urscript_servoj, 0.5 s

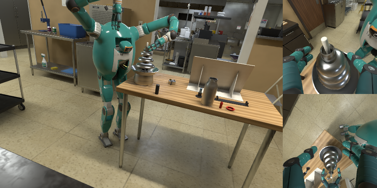R joints 122 75 -69 105 127 -110 -102, 346 -208 1252, 0 0 -100, -98 22 0, 66, tips 0 -42 145, 12 40 146, -12 41 147. L joints 120 67 -117 103 4 50 159, 405 42 1115, -21 -84 -51, -92 35 -19, 93, tips 0 55 145, 12 -57 147, -12 -53 147. Torso joints 485. Base. Camera 1485 -851 1336, -71 58 -40, 59 80 10
servoj([2.1284, 1.3041, -1.2115, 1.8247, 2.2088, -1.9153, -1.7884]) # right
rq_move(122) # right
set_thumb([0.000, -0.042, 0.145]) # right
set_index([0.012, 0.040, 0.146]) # right
set_middle([-0.012, 0.041, 0.147]) # right
servoj([2.0946, 1.1680, -2.0341, 1.8018, 0.0709, 0.8806, 2.7780]) # left
rq_move(67) # left
set_thumb([0.000, 0.055, 0.145]) # left
set_index([0.012, -0.057, 0.147]) # left
set_middle([-0.012, -0.053, 0.147]) # left
set_torso([0.485])
set_base([0.000, 0.000, 0.0000])

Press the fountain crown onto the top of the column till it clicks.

servoj([2.1277, 1.3040, -1.2117, 1.8240, 2.2083, -1.9153, -1.7893]) # right
set_thumb([0.000, -0.043, 0.145]) # right
set_index([0.012, 0.042, 0.146]) # right
servoj([2.1291, 1.2353, -2.0504, 1.7181, 0.0381, 1.0427, 2.8010]) # left
rq_move(69) # left
set_index([0.012, -0.054, 0.147]) # left
set_base([0.000, 0.000, 0.0001])
